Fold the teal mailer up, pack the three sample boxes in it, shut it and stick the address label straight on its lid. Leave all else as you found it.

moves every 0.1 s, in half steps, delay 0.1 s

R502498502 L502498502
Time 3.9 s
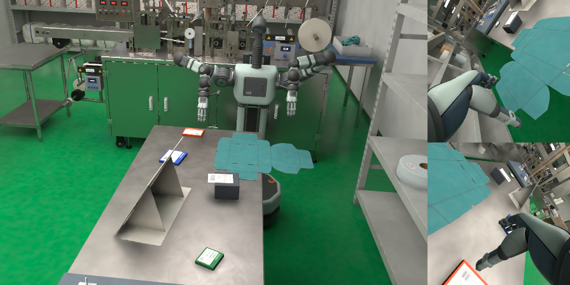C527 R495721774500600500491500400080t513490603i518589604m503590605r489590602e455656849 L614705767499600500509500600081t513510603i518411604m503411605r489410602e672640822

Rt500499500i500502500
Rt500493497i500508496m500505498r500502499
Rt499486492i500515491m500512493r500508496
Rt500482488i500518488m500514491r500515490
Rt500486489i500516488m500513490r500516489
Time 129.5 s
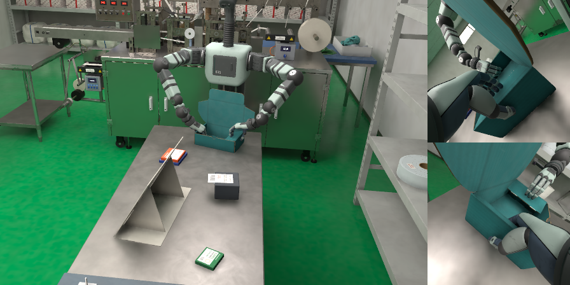C527 R491752779508594532596502472003t517533602i518549604m504548603r490548600e431654803 L543743757478597509590524463044t512492605i518436605m504434605r490436602e617657772

L500522500486500470500t500491499i500503500m500501500r500502500
L502520500489500477500i500504500m500503500r500504500
L502516498491500484500t501495500i500505500
L504512499496500491500t501495500i500505500m500503500r500504500
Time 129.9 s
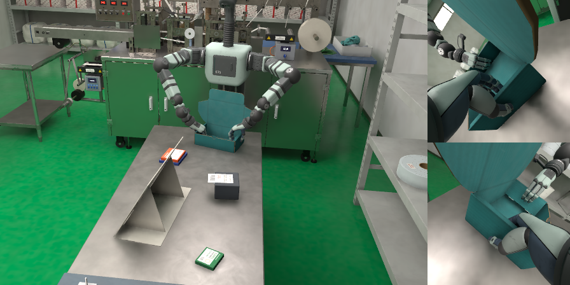C527 R491752779508594532596502472003t517533602i518549604m504548603r490548600e431654803 L544747757497600501592503461034t513484604i518438605m504436605r490440602e612653769

L504510499i500505500m500503500r500503500
L507508497t500496500m500503500r500503500
L507506497t500496499i500505499m500503500r500503500
L507504497t500495499m500503500r500503500
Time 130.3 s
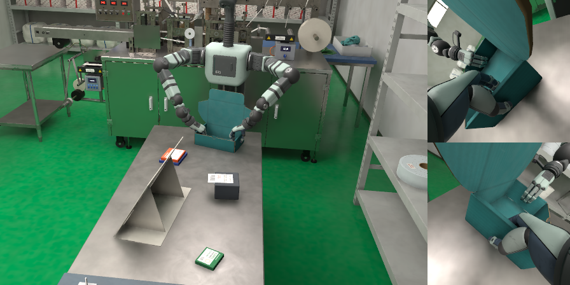C527 R491752779508594532596502472003t517533602i518549604m504548603r490548600e431654803 L545748756500600499592500461027t513480604i518442605m504439605r490443602e611653769

L507502497t500495499m500503500r500501500
L507502497t500495499i500504499r500501500
L505500497t500495499i500505499m500502499
L505500497503498503500t500494499i500507499m500503499r500502499
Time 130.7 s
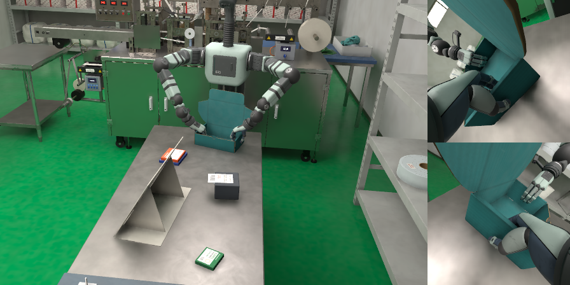C527 R491752779508594532596502472003t517533602i518549604m504548603r490548600e431654803 L546748756500600500592500461021t513476603i518443605m504442605r489444602e612653769

L505500497505498507500t500494499i499508499r500503499
L504500499505500513500t501493498i499509498m500504499
L505498497507500516500t501492498i499510498m500505499
L503498497508500518500t501490497i500511497m500505499
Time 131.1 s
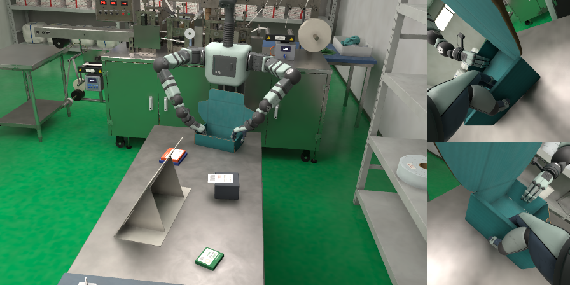C527 R491752779508594532596502472003t517533602i518549604m504548603r490548600e431654803 L547748756493600503592507461018t513474603i517444605m504443605r489444602e613654770

R492522508 L503498497508500518500t501489497
Lt501488497i500512497m500505499r501503499
Lt501487496i499513496m500506498
Lt501486496i499515496m500507498r500504499
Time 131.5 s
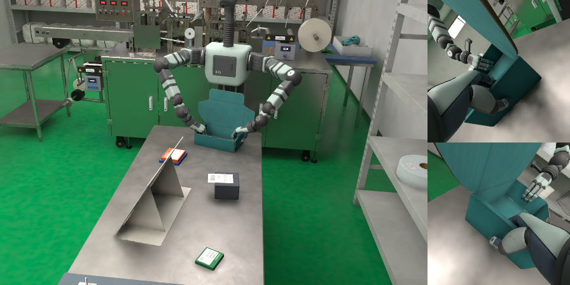C527 R491752779508594532596502472003t517533602i518549604m504548603r490548600e431654803 L547748756485599507591517462016t513473603i517444606m504444605r490444602e615657771

Lt502485495i499515495m500508498
Lt502483494i500516494m500508497
hold
Lt502481493i499517494r501504499
Lt502480492i499517494m500508497
hold
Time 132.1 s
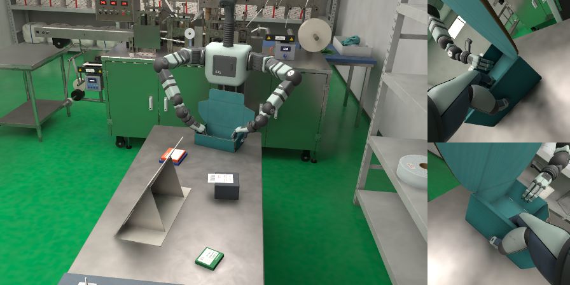C527 R491752779508594532596502472003t517533602i518549604m504548603r490548600e431654803 L547748756485599507591517462016t513473603i517445606m503445605r490445602e615657771

Lt503478491i500518493r500504499
hold
Lt503476490i498519492m501509496r500505499
hold
Lt503475489i499521492m501510496
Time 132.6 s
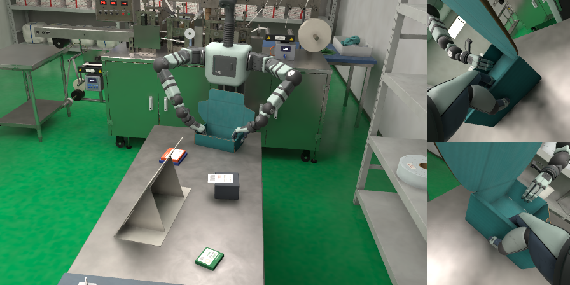C527 R491752779508594532596502472003t517533602i518549604m504548603r490548600e431654803 L547748756485599507591517462015t513473603i517445605m503445605r489445602e615657771

L500498498500498502500t503474488m500510496r501506498
Lt504473487i500521491
hold
Lt504471486i499523491m500511496
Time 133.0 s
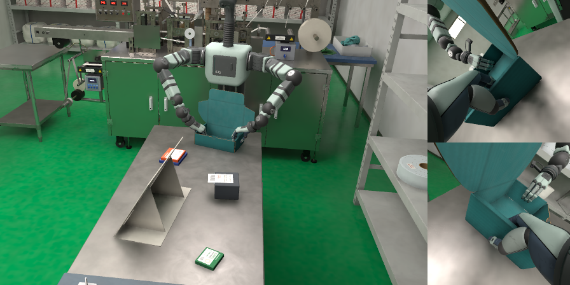C527 R491752779508594532596502472003t517533602i518549604m504548603r490548600e431654803 L547748756484599506591517462015t513472603i516445605m503445605r490445602e615657771

hold
Lt505470484i501522490
Lt505468483i500524489m501512495
L498498500502500502500t504467482i498523489r500504499
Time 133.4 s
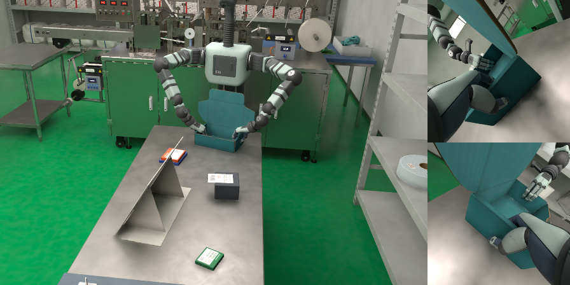C527 R491752779508594532596502472003t517533602i518549604m504548603r490548600e431654803 L547748755484598506591517462009t513470603i519449605m503449604r490448601e615657771

L500498502503500507500
L498498502504500509500t505469482i499521490r500502500
L498498502504500509500
L496498501503502507500m500509497r500504499
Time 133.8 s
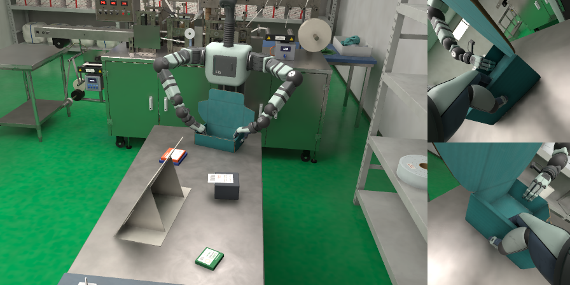C527 R491752779508594532596502472003t517533602i518549604m504548603r490548600e430654803 L548748755480598508590522463003t513468602i518452604m504451604r490450601e616658772

hold
L496498501502500502500
hold
hold
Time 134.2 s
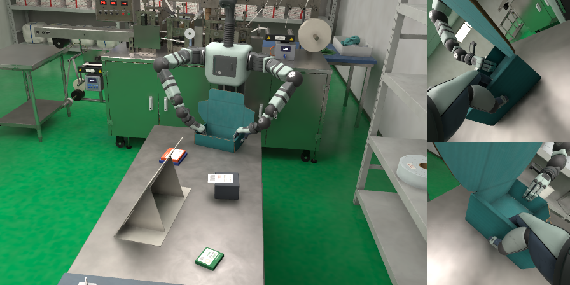C527 R491752779508594532596502472003t517533602i518549604m504548603r490548600e430654803 L548748755478597509590524463003t513468603i517452605m503452604r490451601e616658772

L495502503508502492500t504471484i499520490m501507496
L495508503517504481500t504473485i499518490
L495512503522506476500t504474487i499518491m501506497
L497516505522506476500t503475487i499517491
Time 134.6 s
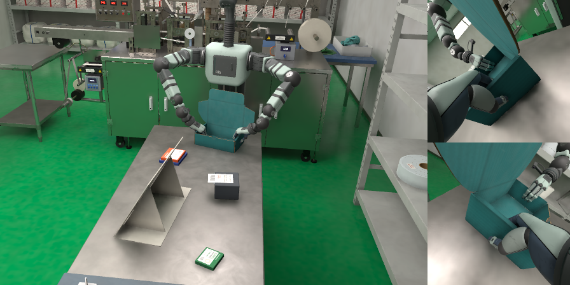C527 R491752779507594532596502472003t517533602i518549604m504548603r490548600e430654803 L547749755485598517591520463003t513468603i518452605m503452604r490451601e613658770

L498522508522506476500t503476488i499517492m501505498
L500526508521504478500
L500526508517504489500i500516493r500502500
L502524509512502503500
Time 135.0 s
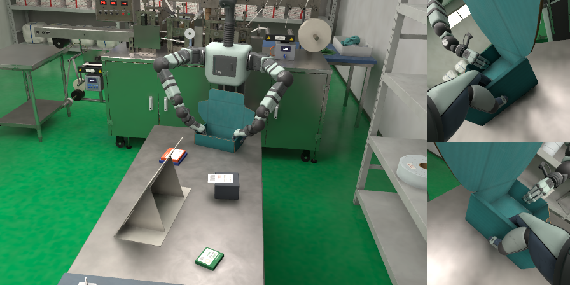C527 R491752779508595532596502472003t517533602i518549604m504548603r490548600e431654803 L547750755500595531592513462003t512468602i515452604m504452604r490452601e602657765

L504524509510500510500
L506522512509500512500i494514494r500503499
L505520515506502510500
hold
